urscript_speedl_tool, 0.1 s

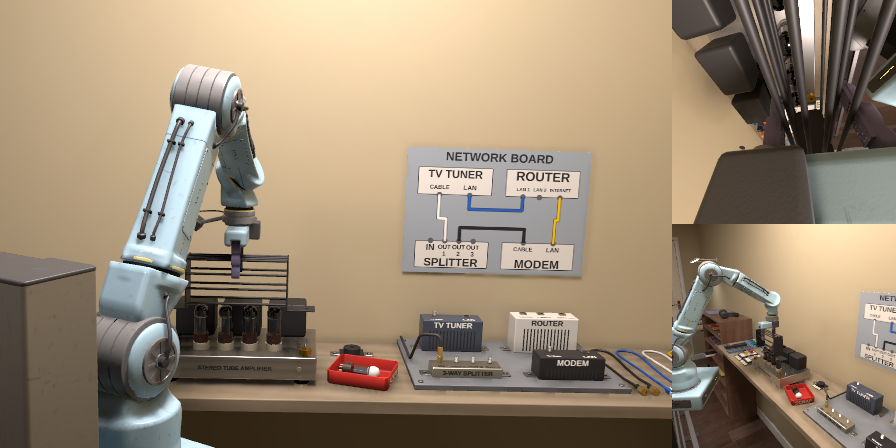R -191 313 1435, 0 100 -1, 4 -1 -100, 54. Base. Camera 546, 1 15 99, 100 -3 0

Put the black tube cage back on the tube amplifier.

speedl(in_tool([0.000, -0.023, 0.169, 0.00, 0.00, 0.00]), a=5)
rq_move(97)
set_base([0.000, 0.000, 0.00])
